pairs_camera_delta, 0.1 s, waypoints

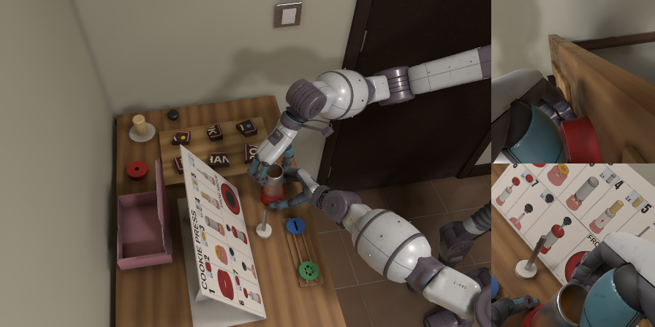R 79 29 1271, 2 61 80, -83 45 -32, 56, tips 21 15 153, 30 93 154, 6 90 154. L 90 91 1352, -86 26 44, -7 79 -60, 62, tips 23 -16 153, 30 -99 155, 5 -98 154. Base. Camera 2022, 0 -60 -80

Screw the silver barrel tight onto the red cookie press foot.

R: position x=+0 y=+1 z=+0 rotation rx=-0.4 ry=-0.3 rz=-0.4 grip=-1 thumb thumb_x=+0 thumb_y=+2 thumb_z=+0 index index_x=+0 index_y=+1 index_z=+0 middle middle_x=+0 middle_y=-4 middle_z=+0 | L: position x=+0 y=+1 z=+1 rotation rx=+0.1 ry=-0.1 rz=+0.0 grip=-14 thumb thumb_x=+3 thumb_y=-27 thumb_z=-4 index index_x=+0 index_y=+16 index_z=-2 middle middle_x=+1 middle_y=+12 middle_z=-3 | base forward=+0 left=+0 turn_left=+0.0
